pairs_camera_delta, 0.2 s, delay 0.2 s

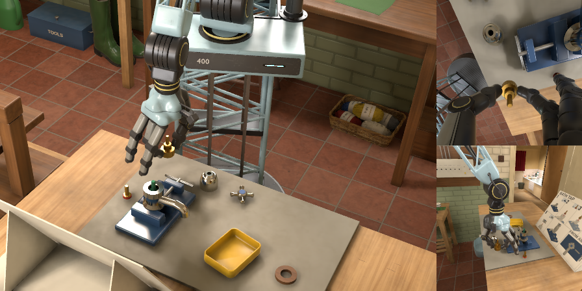R -126 3 1677, -4 78 63, -75 39 -54, 26, tips 0 -26 174, 30 97 176, 0 24 177, -30 94 176. Base. Camera 1144, 4 -78 -63

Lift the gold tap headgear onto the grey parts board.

position x=-1 y=+34 z=+29 rotation rx=-0.8 ry=+20.9 rz=+16.7 grip=-15 thumb thumb_x=+0 thumb_y=+30 thumb_z=-14 index index_x=+0 index_y=+0 index_z=+0 middle middle_x=+0 middle_y=-45 middle_z=-25 ring ring_x=+0 ring_y=+0 ring_z=+0 | base forward=+0 left=+0 turn_left=+0.0
